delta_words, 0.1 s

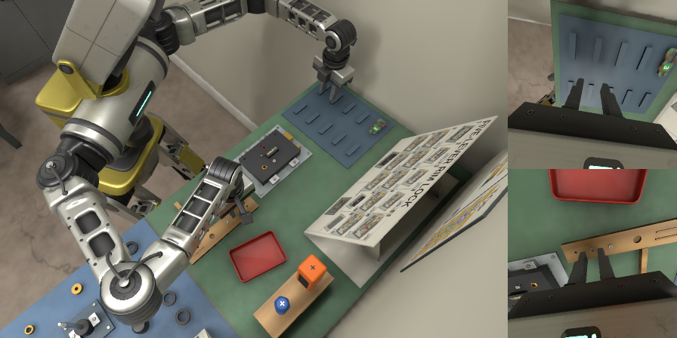R -100 854 336, 1 100 0, -74 0 -67, 20. L 173 815 692, -1 100 1, 62 2 -78, 32. Base. Camera 896, -5 88 47, 100 6 0

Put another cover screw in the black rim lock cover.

R down 14 tipaway 0 L right 0 B500500500
